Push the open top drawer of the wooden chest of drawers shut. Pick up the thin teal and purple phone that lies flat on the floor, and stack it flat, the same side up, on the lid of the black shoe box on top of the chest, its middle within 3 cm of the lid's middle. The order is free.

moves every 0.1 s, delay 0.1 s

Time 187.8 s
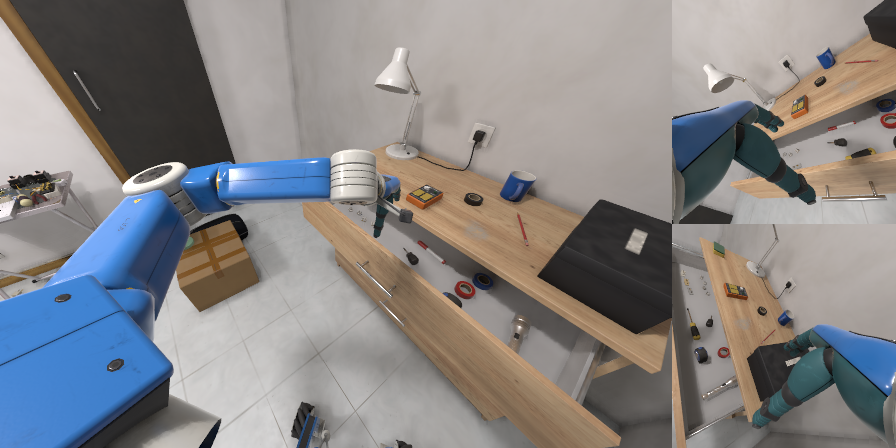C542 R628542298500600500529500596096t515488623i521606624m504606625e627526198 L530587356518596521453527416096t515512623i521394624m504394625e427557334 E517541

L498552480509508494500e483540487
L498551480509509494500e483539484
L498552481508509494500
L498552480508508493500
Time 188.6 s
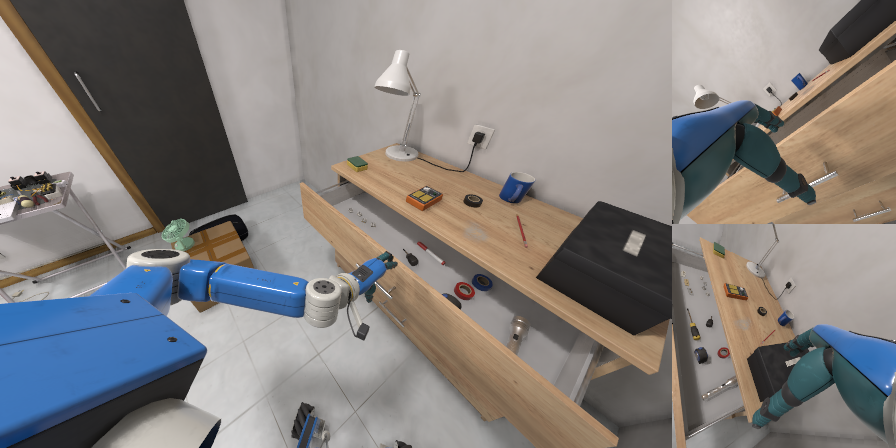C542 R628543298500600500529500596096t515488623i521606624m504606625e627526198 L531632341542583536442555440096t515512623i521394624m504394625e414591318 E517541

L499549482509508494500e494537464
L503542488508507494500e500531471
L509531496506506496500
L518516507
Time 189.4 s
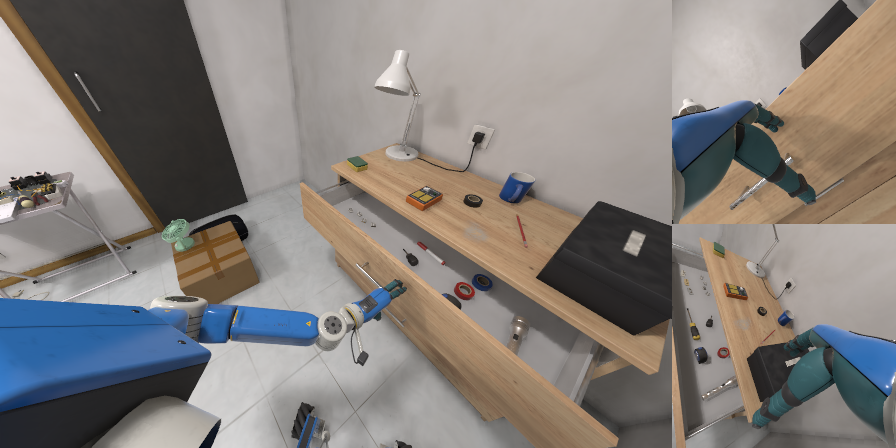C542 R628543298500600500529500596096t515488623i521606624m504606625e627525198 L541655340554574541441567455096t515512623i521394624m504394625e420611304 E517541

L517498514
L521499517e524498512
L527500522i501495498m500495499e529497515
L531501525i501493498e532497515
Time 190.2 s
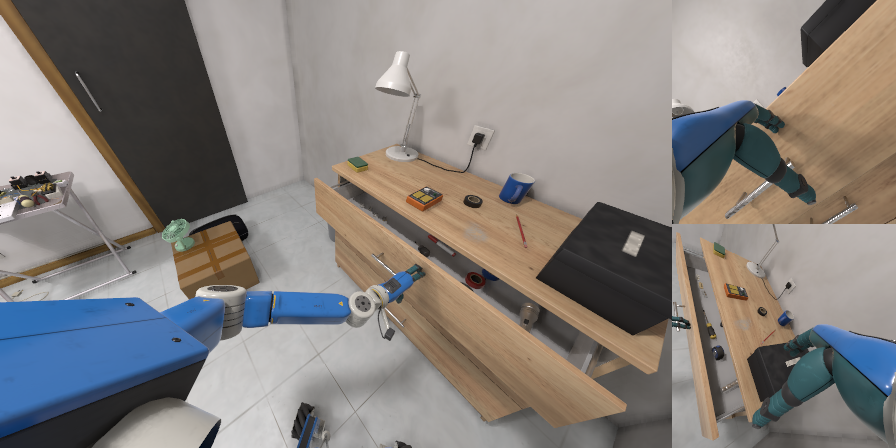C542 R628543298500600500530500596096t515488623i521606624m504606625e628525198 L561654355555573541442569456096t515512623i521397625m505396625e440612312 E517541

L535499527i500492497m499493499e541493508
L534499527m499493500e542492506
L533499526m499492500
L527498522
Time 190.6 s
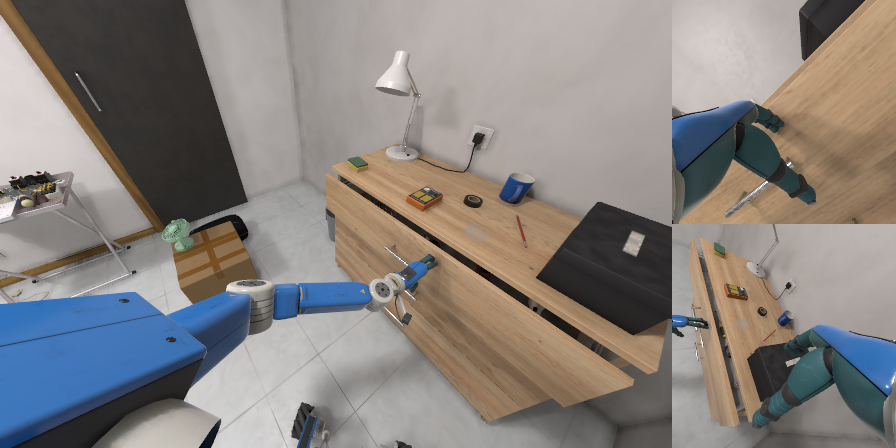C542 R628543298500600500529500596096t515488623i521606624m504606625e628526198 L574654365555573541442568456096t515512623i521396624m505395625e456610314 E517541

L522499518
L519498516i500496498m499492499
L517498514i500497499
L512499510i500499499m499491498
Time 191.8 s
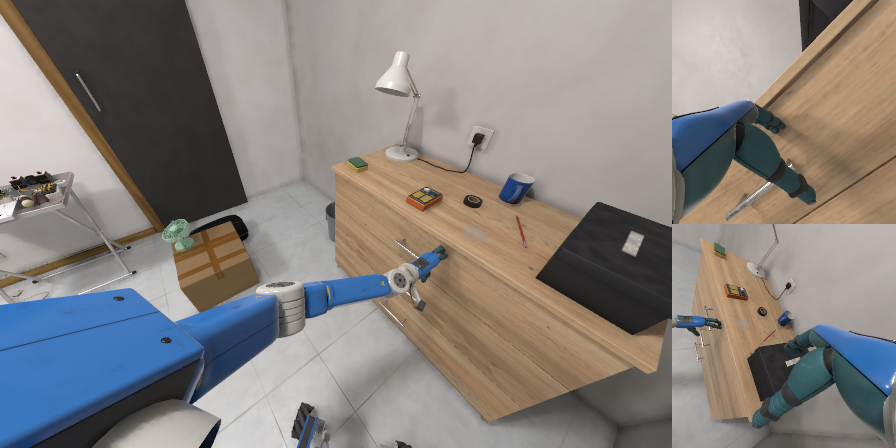C541 R628543298500600501529499596096t515488623i521606624m504606625e628526199 L585654373555573542442569456096t515512623i521401626m504399626e473608312 E517541

Li500491497m498482497
Li501489496m498481497
L503501505i501488496m498480497
L490500494i501487495m498479496e482500507
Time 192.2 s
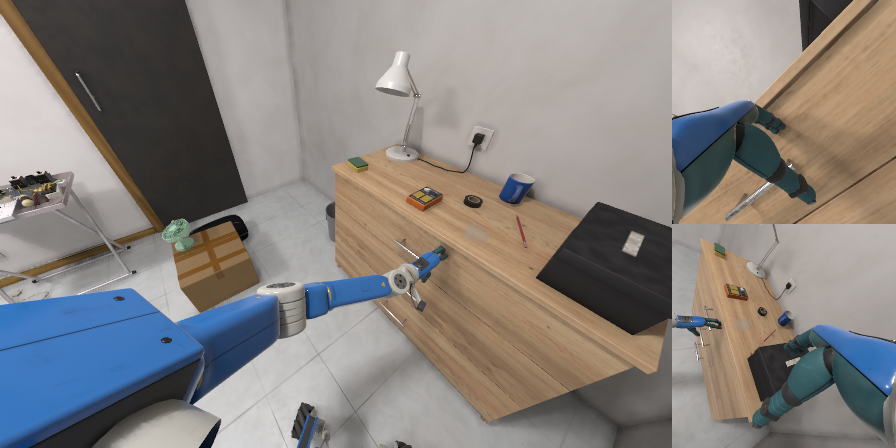C541 R628543298500600500529499596096t515488623i521606624m504606625e628526199 L585654373555572542443569456096t515512623i521400626m504398626e473608312 E517541

L473500482i500488495e459504509
L460502474i500498499m499487496e448506507
L453503473499500501500i500502501m501508502e447505503
L452505479496497503500i500502501m501514503
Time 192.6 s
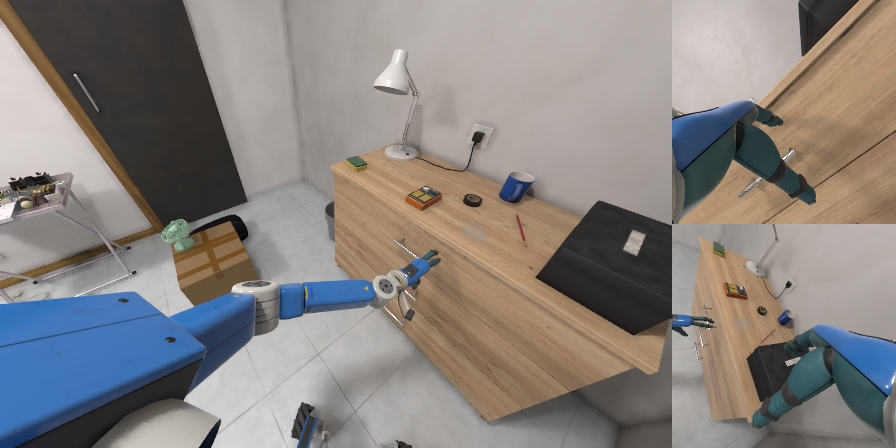C542 R628544298499600500529500596096t515488623i521606624m504606625e626525197 L571655365554574541442568455096t515512623i521393623m503378622e457610313 E517541

L452509486493493505500m501514503
L452512491491491506500m501507501
L451514494491491507500e465490503
L451513496491491506500e468488504
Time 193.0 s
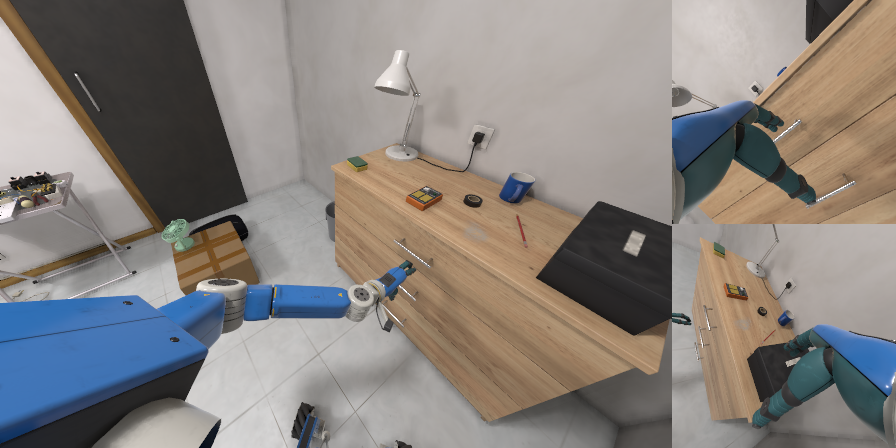C542 R628543298500600500529500596096t515488623i521606624m504606625e627525197 L552660359544581538442558443096t515512623i521394624m504393625e439609313 E517541

L451514496491491506500
L451515496490491507500
L451515496491491507500
L451514496491491506500e473489497
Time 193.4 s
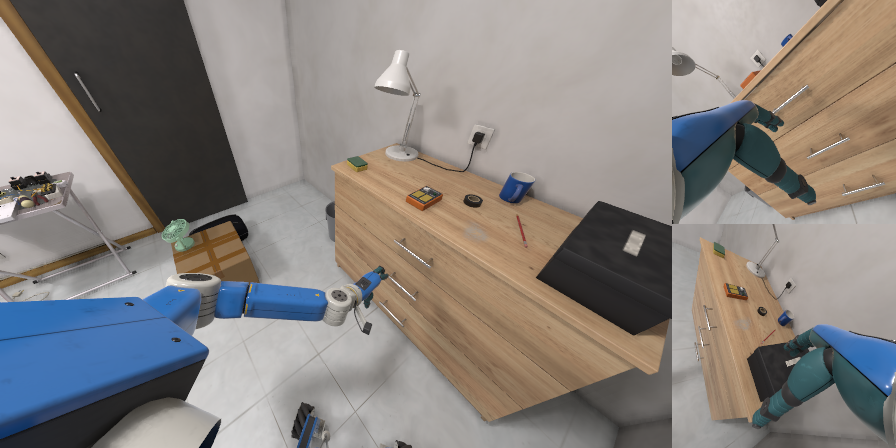C542 R628543298500600500529500596096t515488623i521606624m504606625e627526198 L531666357532590531446544428096t515512623i521394624m504393625e426605314 E517541

L452514496491491506500e474487498
L452514497491491506500e476487497
L452515497491492507500e477487496
L451515497491491507500e478487496
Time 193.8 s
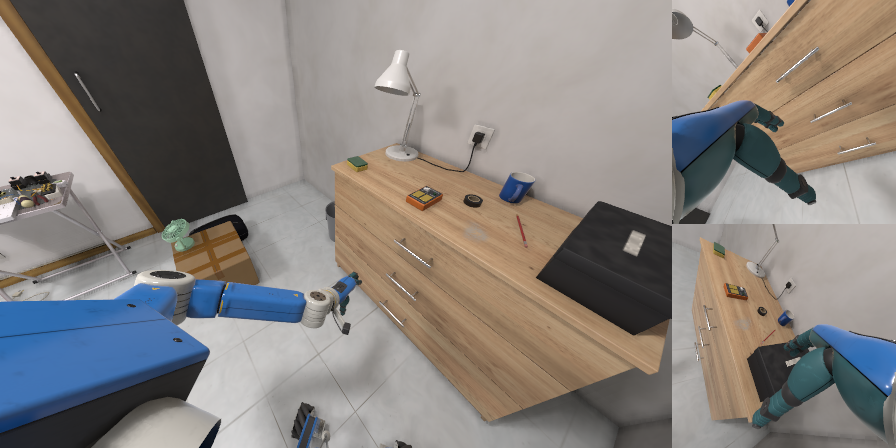C542 R628543298500600500529500596096t515488623i521606624m504606625e627526198 L510673356520595523453530417096t515512623i521394624m504393625e415600312 E517541

L451515496491491506500e479487496
L451515496491491506500
L451514497491491507500
L452515497491491507500
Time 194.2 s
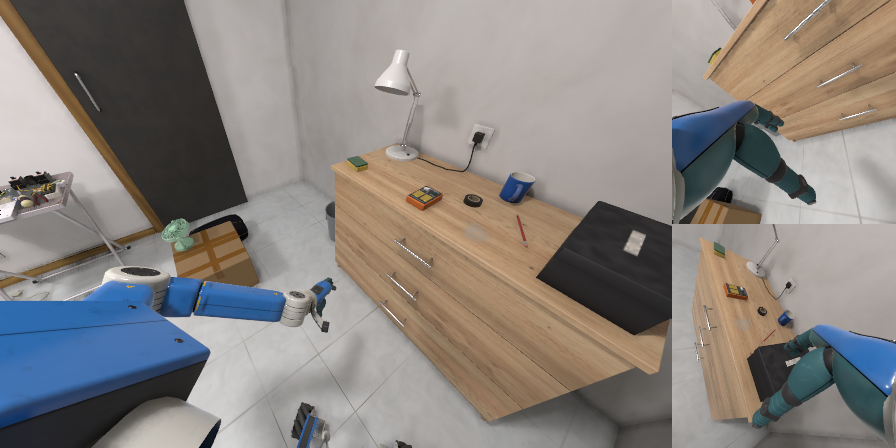C542 R628543298500600500529500596096t515488623i521606624m504606625e627525198 L489680354508599512462514408096t515512623i521394624m504393625e405595310 E517541

L455514497491492506500
L472508498494495504500
L489502499
hold
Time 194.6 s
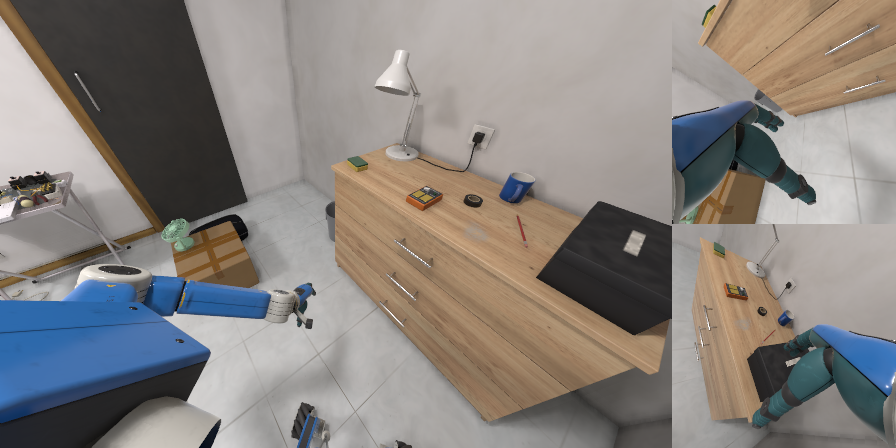C542 R628543298500600500529500596096t515488623i521606624m504606625e627525198 L474685352501600502470502404096t515512623i521394624m504393625e400590307 E517541

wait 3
L500498500
L500497500e501497503
Le501497502
hold
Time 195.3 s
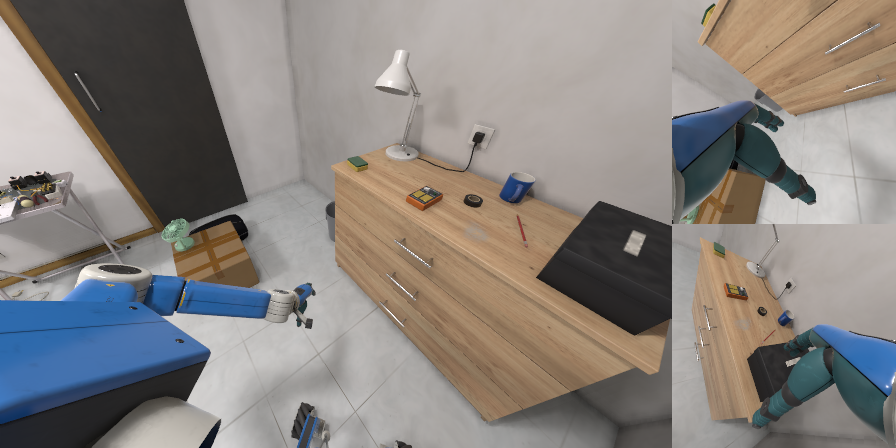C542 R628543298500600500529500596096t515488623i521606624m504606625e627525198 L474685353500600502470502404096t515512623i521394624m504393625e400590308 E517541

hold
hold
B500500501
B501500504
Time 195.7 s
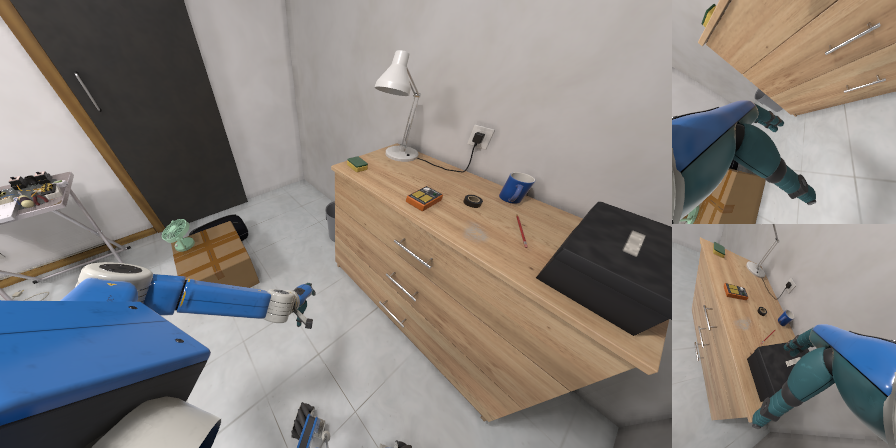C542 R628543298500600500529500596096t515488623i521606624m504606625e627526197 L474685353500600502470502404096t515512623i521394624m504393625e400590308 E517541

B502500507
B503500511
B504499516
B505499520
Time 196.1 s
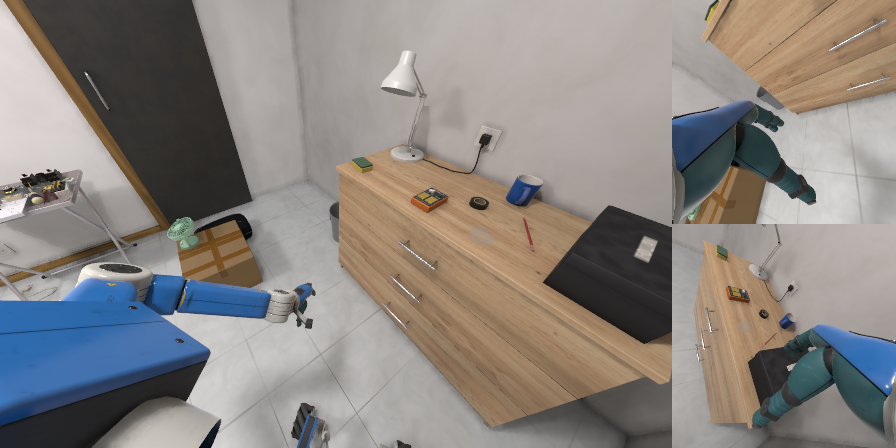C542 R628543298500600500529500596096t515488623i521606624m504606625e627526197 L474685353500600502470502404096t515512623i521394624m504393625e400590309 E517541

B505499523
B506500528
B508499532
B509499535
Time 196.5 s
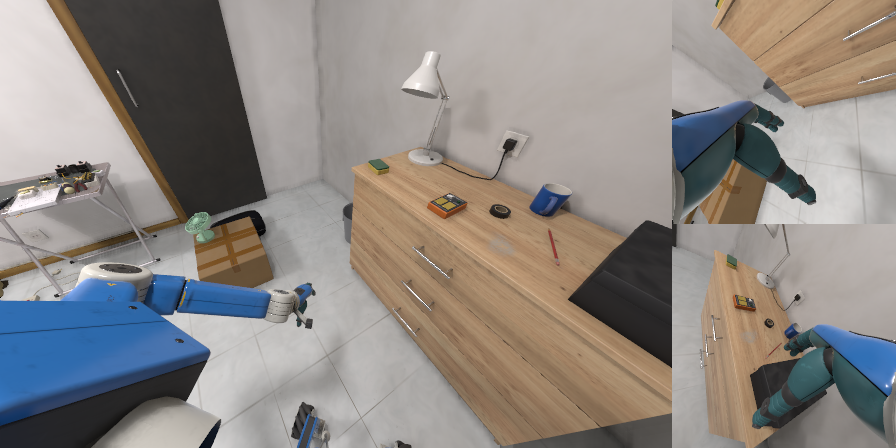C542 R628543298500600500529500596096t515488623i521606624m504606625e626526196 L474685353500600502470502404096t515512623i521394624m504393625e400590309 E517541

B509499539
B510499542
B511499546
B512499550
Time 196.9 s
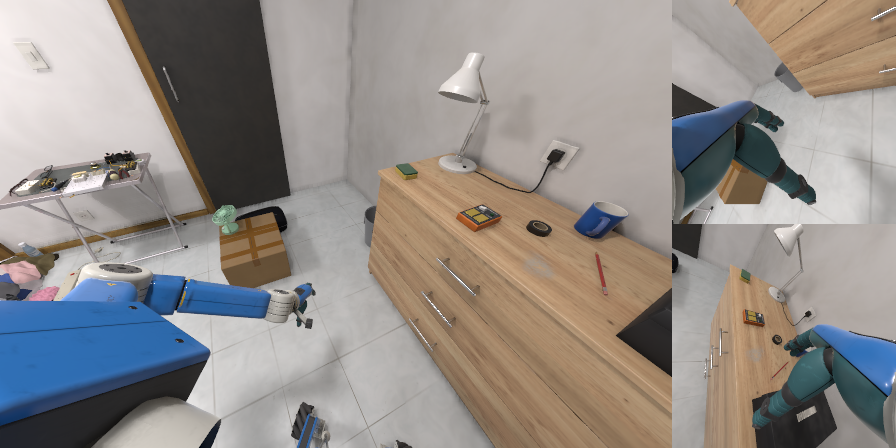C542 R628543298500600500529500596096t515488623i521606624m504606625e626526195 L474685353500600502470502404096t515512623i521394624m504393625e401590309 E517541

B513499553
B514499556
B514499558
B514499561
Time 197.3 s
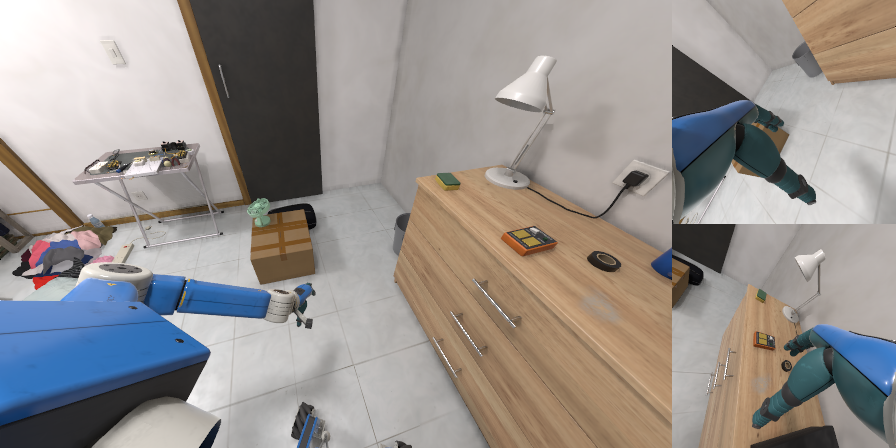C542 R628543298500600500529500596096t515488623i521606624m504606625e626526194 L474685353500600502470502404096t515512623i521394624m504393625e401590309 E517541

B515499565
B516499568
B517498570
B518498572
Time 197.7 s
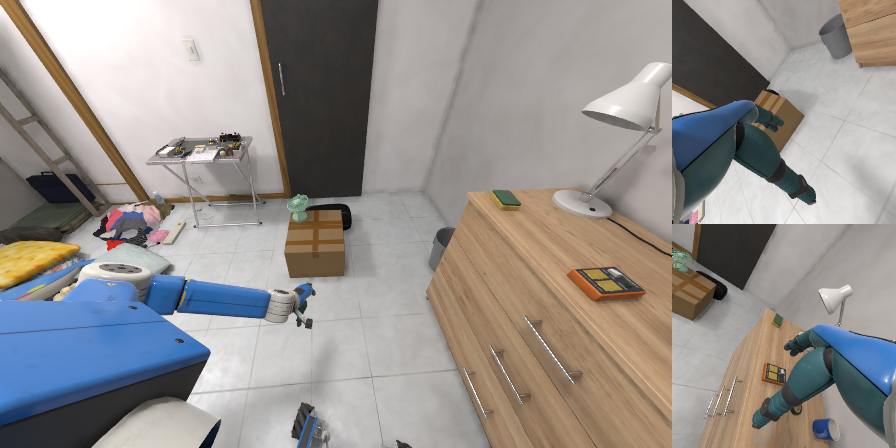C542 R628543298500600500529500596096t515488623i521606624m504606625e626526193 L474685353500600502470502404096t515512623i521394624m504393625e401590310 E517541

B518499574
B518499576
B519499578
B520499580
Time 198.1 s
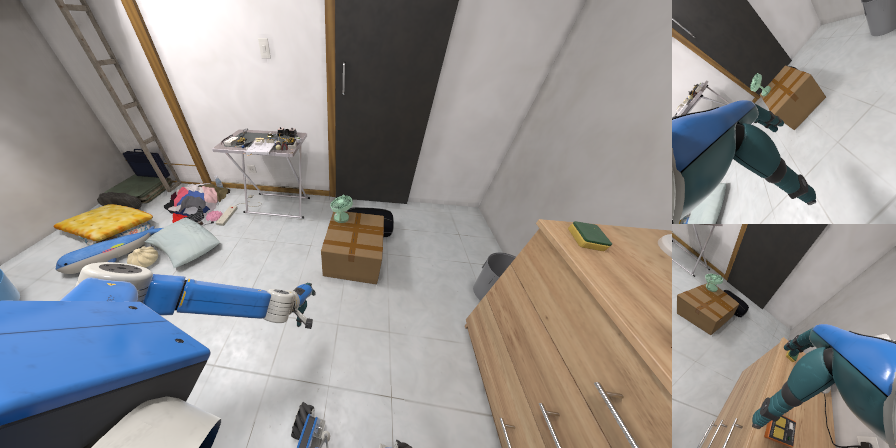C542 R628543298500600500529500596096t515488623i521606624m504606625e625526193 L474685353500600502470502404096t515512623i521394624m504393625e401590310 E517541

B520499582
B520499584
L499499499 B520499585
B520499584
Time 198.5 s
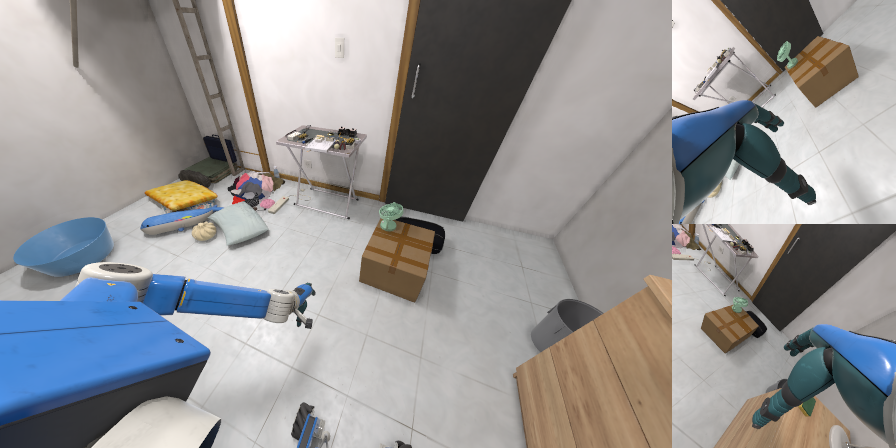C542 R628544298500600500529500596096t515488623i521606624m504606625e625525192 L474685353500600502470502404096t515512623i521394624m504393625e402590310 E517541

B520499585
B521499586
B521499586
B521498588
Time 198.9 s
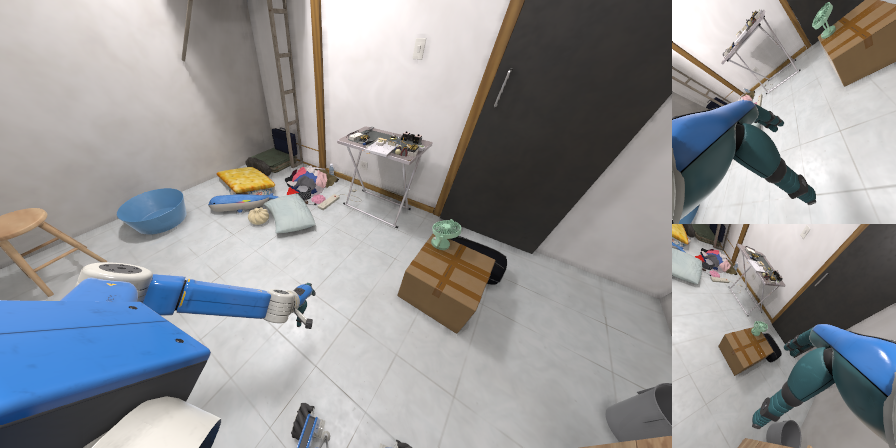C542 R628543298500600500529500596096t515488623i521606624m504606625e625526192 L474685353500600502470502404096t515512623i521394624m504393625e402590310 E517541

B521498587
B521499585
B521499587
B520499586
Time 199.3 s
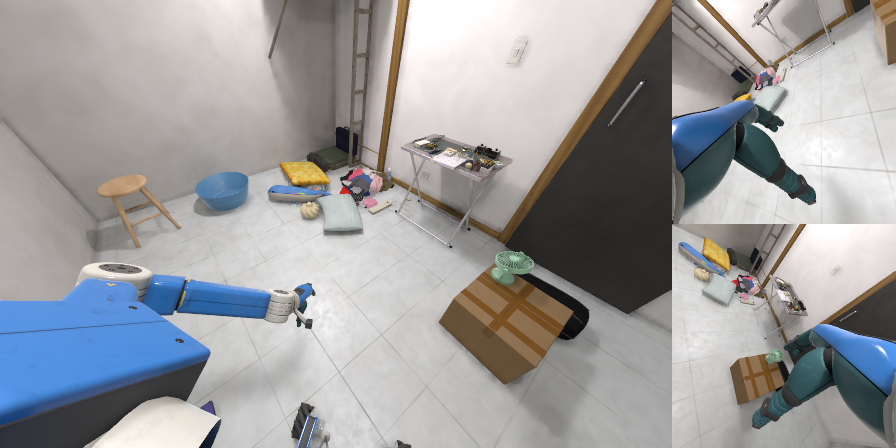C542 R628544298500600500529500596096t515488623i521606624m504606625e625526193 L474685353500600502470502404096t515512623i521394624m504393625e402590310 E517541

B520499585
B520499584
B520499583
B520499583
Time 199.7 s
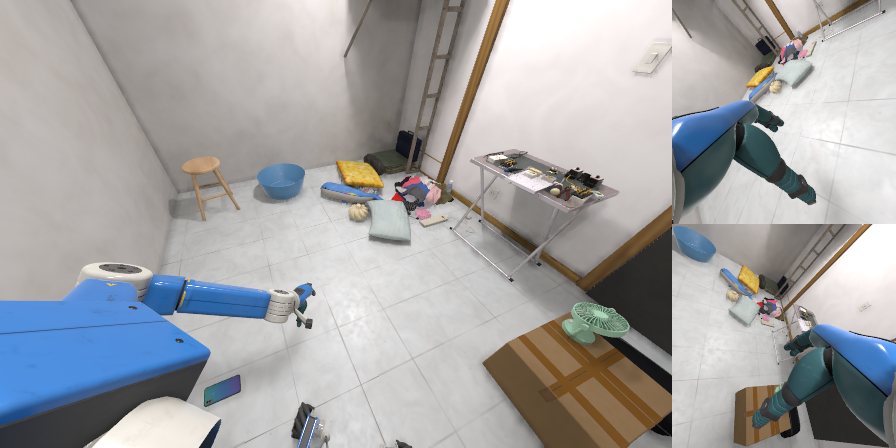C542 R628543298500600500529500596096t515488623i521606624m504606625e625525192 L474685352500600502470502404096t515512623i521394624m504393625e402590310 E517541

B519499580
B519499580
B519499576
B519499575
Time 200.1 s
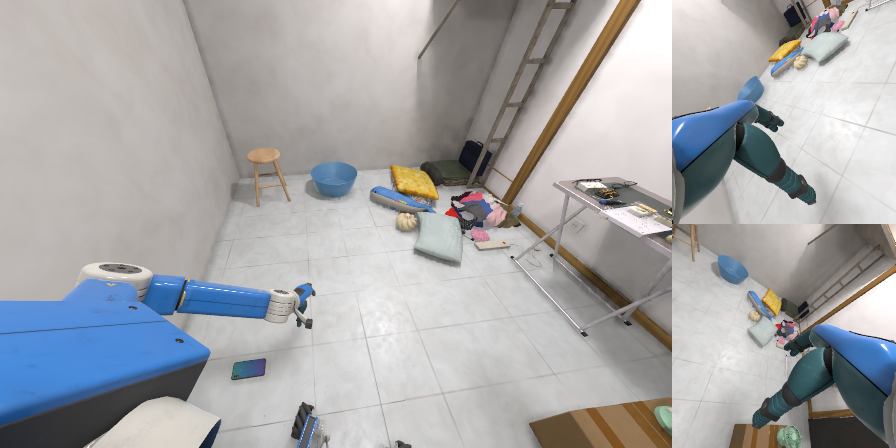C542 R628543298500600500529500596096t515488623i521606624m504606625e625526193 L474685352500600502470502404096t515512623i521394624m504393625e402590310 E517541

B517499573
B517498571
B516498568
B516499566
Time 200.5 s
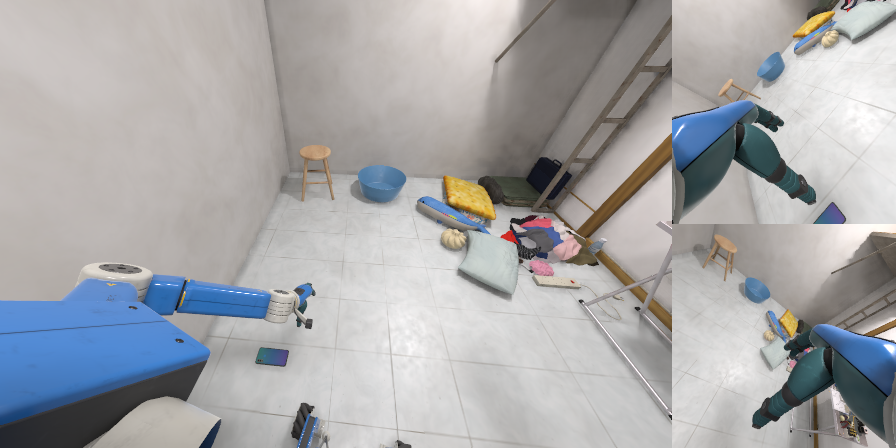C542 R628543298500600500529500596096t515488623i521606624m504606625e626526193 L474685352501600502470502404096t515512623i521394624m504393625e401590310 E517541

B515499563
B514499559
B513499556
B513499553
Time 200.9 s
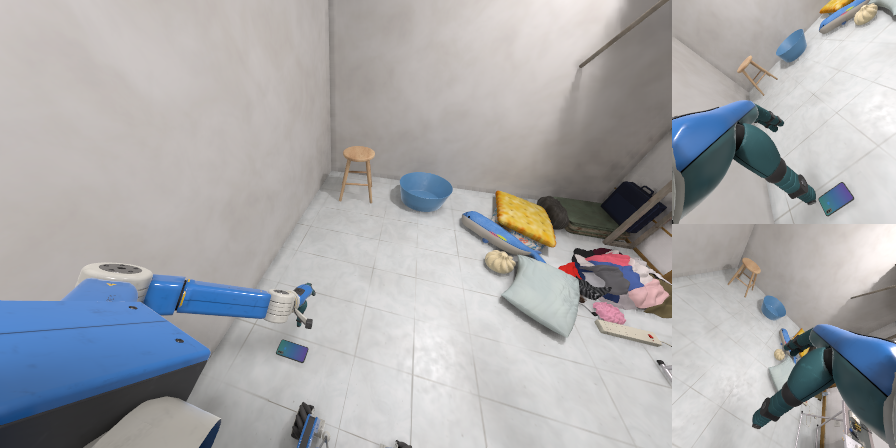C542 R628543298500600500529500596096t515488623i521606624m504606625e626525194 L474685352500600502470502404096t515512623i521394624m504393625e401590309 E517541

B513499551
B511499546
B510499544
B510499541
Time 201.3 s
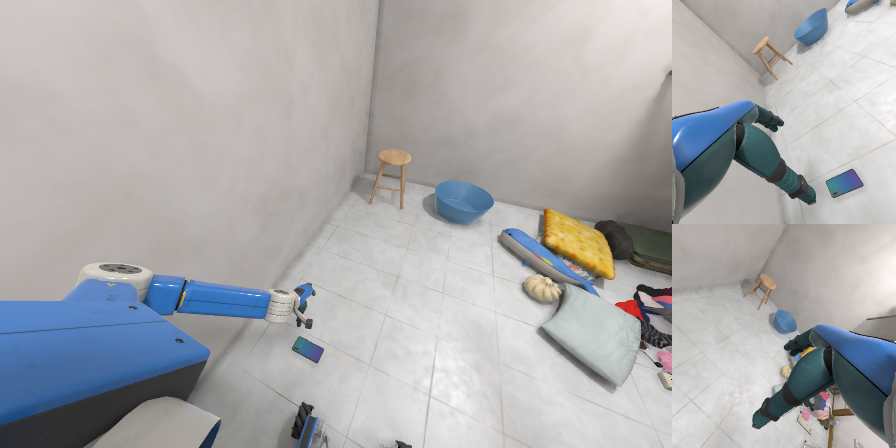C542 R628543298500600500529500596096t515488623i521606624m504606625e626525194 L474685352500600502470502404096t515512623i521394624m504393625e401590309 E517541

B509499536
B508499532
B507499528
B506499525
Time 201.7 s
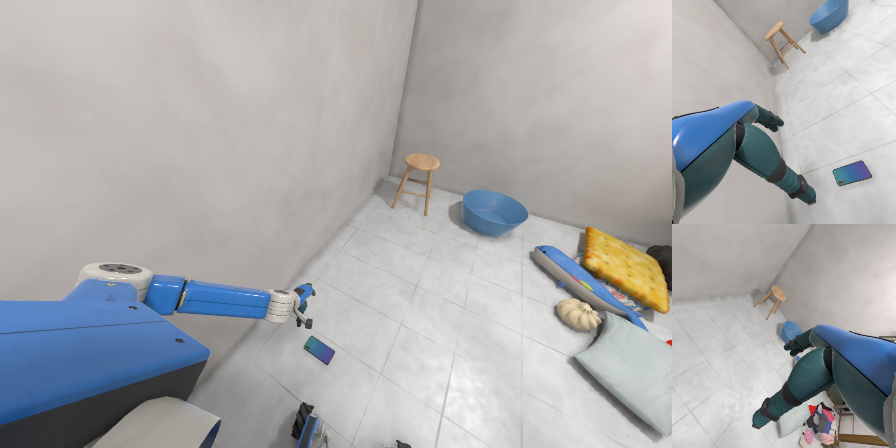C542 R628543298500600500529500596096t515488623i521606624m504606625e626525196 L474685352500600502470502404096t515512623i521394624m504393625e400590308 E517541

B505500521
B504500517
B503500513
B502500509
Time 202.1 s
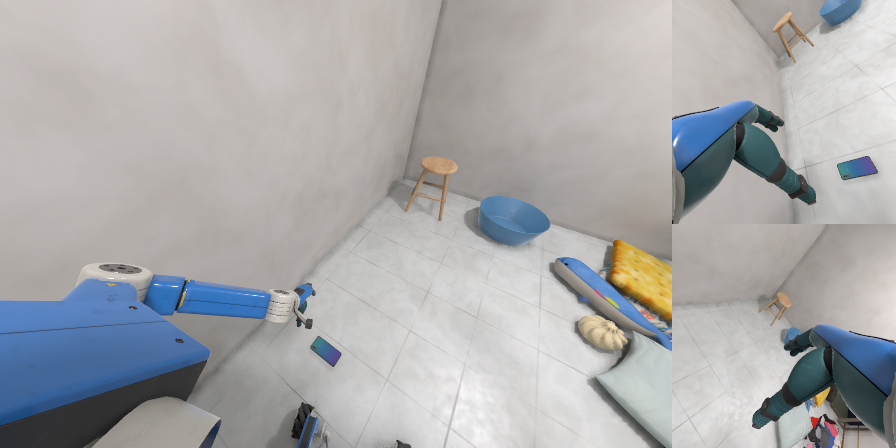C542 R628543298500600500529500596096t515488623i521606624m504606625e627526197 L474685352500600502470502404096t515512623i521394624m504393625e400590308 E517541

B501500505
hold
hold
hold
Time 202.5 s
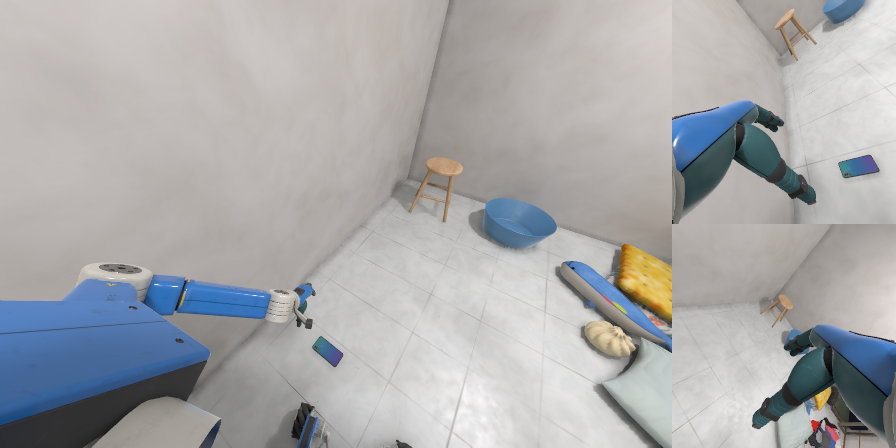C542 R628543298500600500529500596096t515488623i521606624m504606625e627526197 L474685352500600502470502404096t515512623i521394624m504393625e400590308 E517541

R499500499 L500500500
R499503499e500504501 L499503500e500504500
R499506499e500508501 L499507499e500508500
R499509499e500512501 L499510499e500512500
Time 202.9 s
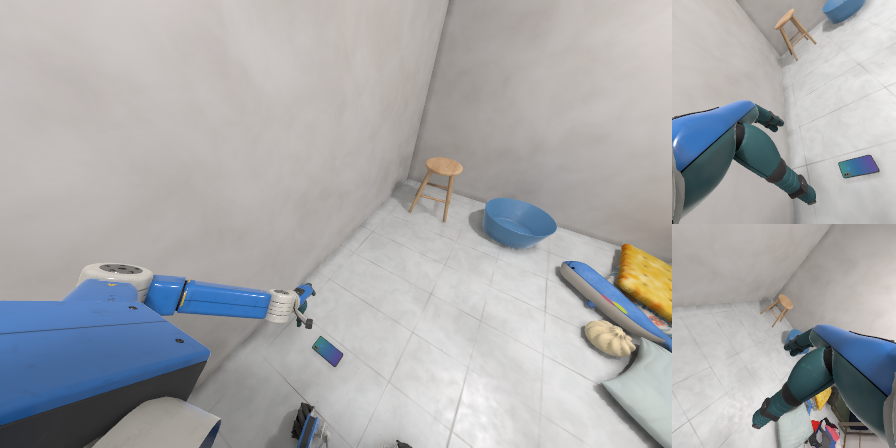C542 R628544298500600500530500596096t515488623i521606624m504606625e627525197 L474685353500600502470502404096t515512623i521394624m504393625e400590308 E517541

R499513500e500514501 L500513500e500514500
R499517500e500518501 L500516500e500518500
R499519499e500521501 L500519499e500521500
R499521499e500522500 L499522499e500522500
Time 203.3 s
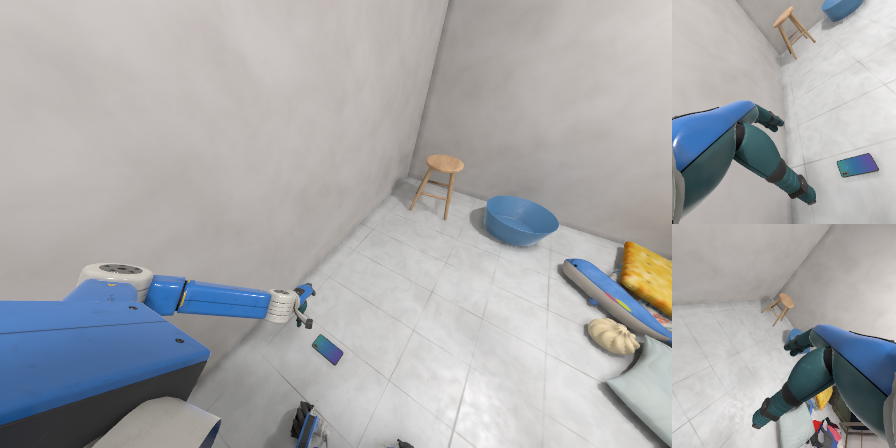C542 R628544298500600500529500596096t515488623i521606624m504606625e627524198 L474685353500600502470502404096t515512623i521394624m504393625e400589308 E517541

R500524499e500522499 L499525500e502524500
R500524499e500522499 L500525500e502525499
R499522499e500521500 L500523499e501524499
R499520499e500520501 L500519499e500521500
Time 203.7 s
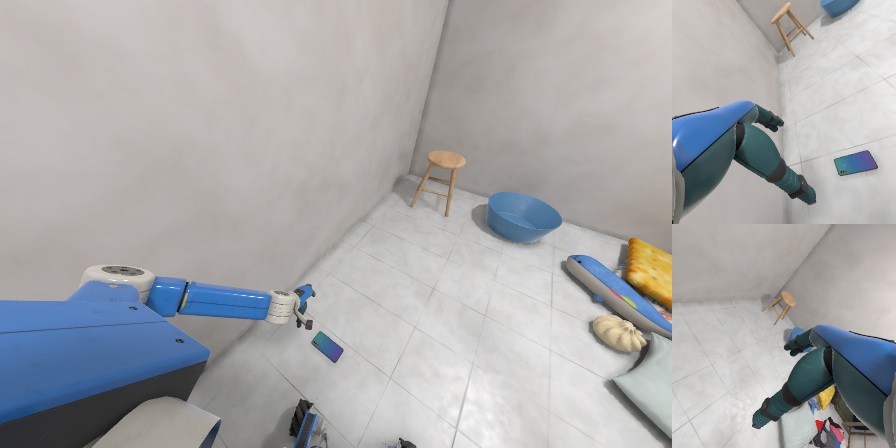C542 R628545298500600500530500596096t515488623i521606624m504606625e627525197 L474687352500600502471502404096t515512623i521394624m504393625e400590308 E517541

R499520499e500521501 L500519499e500521501
R499521499e500522501 L500521500e501522501
R499520499e501522501 L500520500e500521500
R499517499e500520501 L500518500e500520500
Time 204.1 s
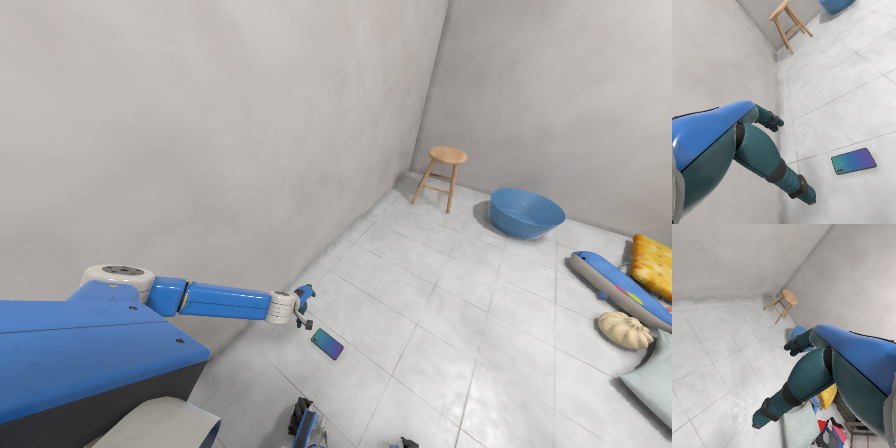C542 R628545298500600500529500596096t515488623i521606624m504606625e627525197 L474687352500600502471502404096t515512623i521394624m504393625e400590308 E517541

R499518499e500520501 L500519499e500521500
R499521499e500521501 L499521499e500522500
R499520500e500521501 L500520500e500521500
R499520499e500521501 L500521500e501522500
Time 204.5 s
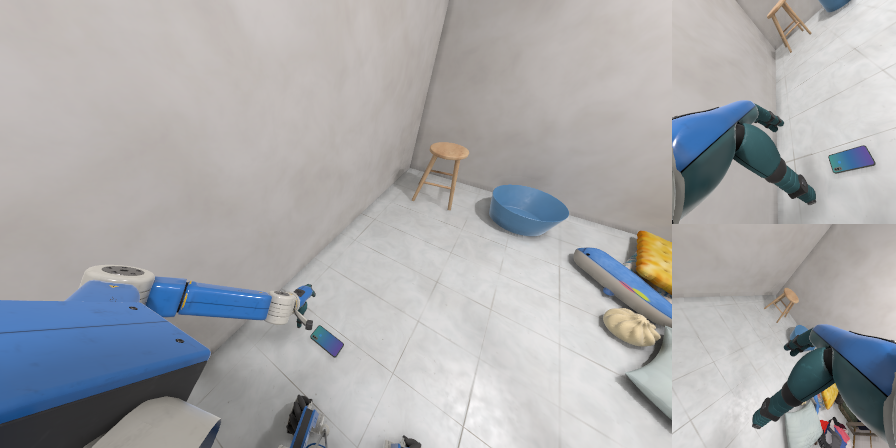C542 R628545298500600500529500596096t515488623i521606624m504606625e627525197 L474687352500600502470502404096t515512623i521394624m504393625e400590308 E517541

R499520499e500521501 L500520500e500521500
R500519499e500521501 L499519499e500521500
R499519499e500521501 L499518500e500520500
R499519499e500520501 L500519500e500520500
